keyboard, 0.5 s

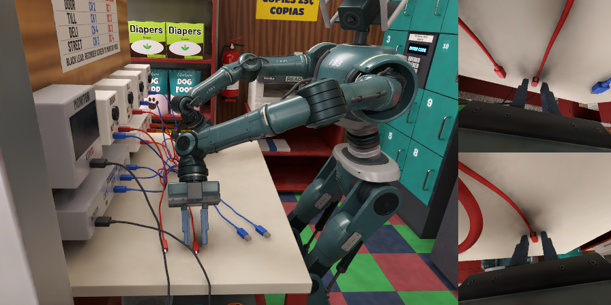R -39 441 1104, 51 82 27, -48 0 88, 26. L -54 435 561, 10 76 -65, 99 0 16, 26. Base. Camera 456, 1 38 92, 100 -4 0

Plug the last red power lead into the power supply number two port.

R> r1 L> f6
